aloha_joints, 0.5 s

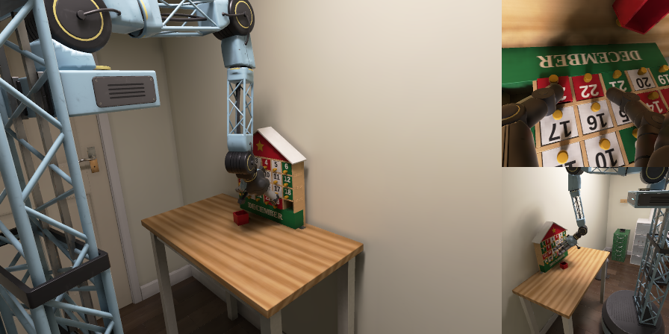R joints 5 78 -3 112 -16 -55 -69, 709 -32 120, 69 12 -71, 9 96 25, 61, tips 0 -43 176, 30 125 157, 0 41 178, -30 125 157. Torso joints 859. Camera -294 -697 562, 78 57 -25, 57 -82 -7
[0.095, 1.366, -0.047, 1.947, -0.282, -0.959, -1.209, 0.40, 0.000, -0.043, 0.176, 0.030, 0.125, 0.157, 0.000, 0.041, 0.178, -0.030, 0.125, 0.157, 0.859]

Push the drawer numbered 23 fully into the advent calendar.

[0.096, 1.363, -0.048, 1.940, -0.287, -0.949, -1.202, 0.39, 0.000, -0.042, 0.176, 0.030, 0.124, 0.157, 0.000, 0.040, 0.178, -0.030, 0.124, 0.157, 0.859]
